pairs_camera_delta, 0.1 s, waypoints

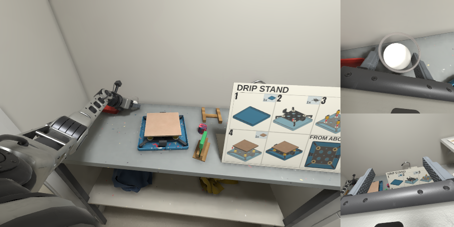R 344 -137 39, 6 -45 89, 100 4 -5, 110. L -211 -54 844, 41 8 91, 86 31 -41, 68. Base. Head 33 38. Camera 500, 0 -79 -61

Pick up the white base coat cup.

L: position x=-1 y=+0 z=+0 rotation rx=+0.0 ry=+0.0 rz=-0.1 grip=-4 | base forward=+0 left=+0 turn_left=+0.0 | head pan=-0.1 tilt=-0.1
